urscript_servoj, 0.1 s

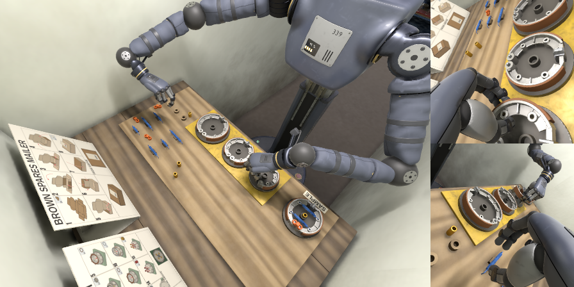R joints 65 48 -75 46 125 -98 -125, 524 -369 144, 1 24 -97, -44 87 21, 31, tips 15 24 124, 23 69 125, 6 70 126, -10 40 66, -22 39 59. L joints 20 37 -44 113 47 -63 -8, 431 87 79, -2 -2 -100, -55 84 -1, 17, tips 16 -30 124, 24 -63 125, 6 -62 125, -10 -43 56, -22 -42 51. Torso joints 786. Base. Camera 806 240 800, -39 -40 -83, -75 66 3
servoj([1.1351, 0.8454, -1.3045, 0.7948, 2.1885, -1.7111, -2.1840]) # right
rq_move(172) # right
set_thumb([0.015, 0.024, 0.124]) # right
set_index([0.023, 0.069, 0.125]) # right
set_middle([0.006, 0.070, 0.126]) # right
set_ring([-0.010, 0.040, 0.066]) # right
set_little([-0.022, 0.039, 0.059]) # right
servoj([0.3533, 0.6411, -0.7636, 1.9766, 0.8271, -1.0976, -0.1444]) # left
rq_move(210) # left
set_thumb([0.016, -0.030, 0.124]) # left
set_index([0.024, -0.063, 0.125]) # left
set_middle([0.006, -0.062, 0.125]) # left
set_ring([-0.010, -0.043, 0.056]) # left
set_little([-0.022, -0.042, 0.051]) # left
set_torso([0.786])
set_base([0.000, 0.000, 0.0000])

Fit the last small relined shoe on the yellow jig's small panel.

set_thumb([0.015, 0.023, 0.124]) # right
set_little([-0.021, 0.039, 0.059]) # right
servoj([0.3518, 0.6396, -0.7652, 1.9715, 0.8260, -1.0936, -0.1472]) # left
rq_move(250) # left
set_thumb([0.017, -0.054, 0.116]) # left
set_index([0.022, -0.051, 0.121]) # left
set_middle([0.006, -0.052, 0.121]) # left
set_ring([-0.010, -0.044, 0.055]) # left
set_little([-0.021, -0.042, 0.051]) # left
set_base([0.000, 0.000, -0.0003])
